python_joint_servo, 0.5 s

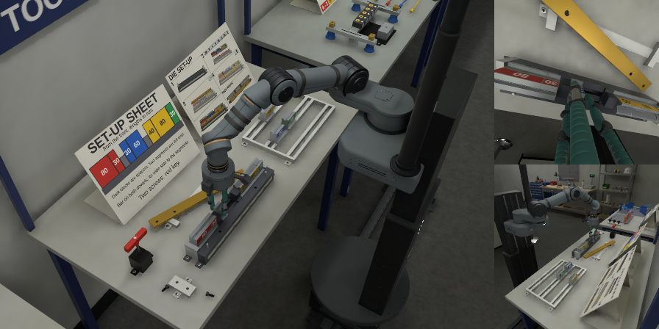R joints -1 -64 67 62 -16 61 -12, 420 439 933, 0 0 -100, 87 -49 0, 36. Torso joints 886. Base. Camera -221 1310 2295, 36 -58 -73, -85 -53 0
arm.servo_j([-0.019, -1.114, 1.164, 1.077, -0.281, 1.058, -0.207])
arm.gripper.move(0.036)
torso.move(0.886)
base.move(0.000, 0.000, 0.000)

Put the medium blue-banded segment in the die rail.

arm.servo_j([-0.023, -1.109, 1.165, 1.073, -0.281, 1.061, -0.208])
arm.gripper.move(0.047)
